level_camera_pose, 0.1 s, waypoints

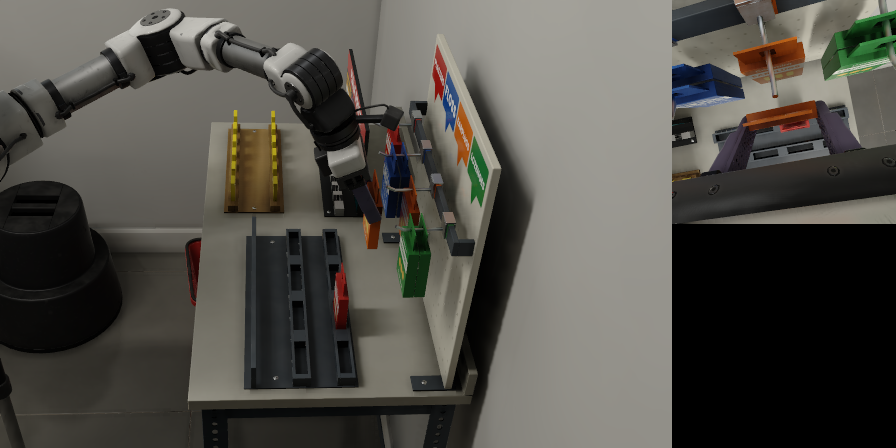R 97 712 989, 43 90 3, 8 -1 -100, 64. Base. Camera 971, 4 61 79, 100 -6 0
R524678497543590503508499400064 B500500500

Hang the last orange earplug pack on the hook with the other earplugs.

R527678497542590503508500400062
